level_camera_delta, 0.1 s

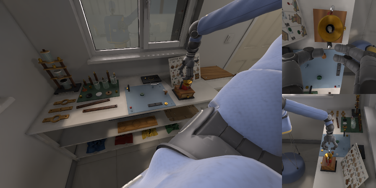R 363 432 701, -1 100 -4, 17 -4 -98, 24, tips 0 -24 159, 15 23 160, -15 22 160. Base. Camera 628, 0 66 75, 100 0 0

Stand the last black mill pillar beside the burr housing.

R477472501500500500500t500500500i500500500m500500501 B500500500
